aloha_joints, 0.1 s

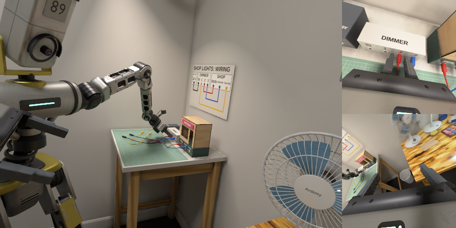R joints 28 36 5 144 -102 88 27, 370 -135 1090, 55 72 -43, 64 -69 -32, 110. L joints 148 58 111 96 -52 -41 34, 201 739 855, 50 57 -65, 75 -66 0, 26. Torso joints 373. Base. Camera 704 -347 1256, -41 89 -21, 89 44 9
[2.591, 1.015, 1.940, 1.668, -0.904, -0.722, 0.587, 0.24, 0.493, 0.636, 0.094, 2.509, -1.781, 1.527, 0.478, 1.00, 0.373, 0.000, 0.000, 0.000]

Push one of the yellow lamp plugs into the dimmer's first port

[2.606, 0.978, 1.907, 1.709, -0.914, -0.733, 0.613, 0.28, 0.491, 0.636, 0.096, 2.509, -1.780, 1.527, 0.476, 1.00, 0.373, 0.000, 0.000, 0.000]
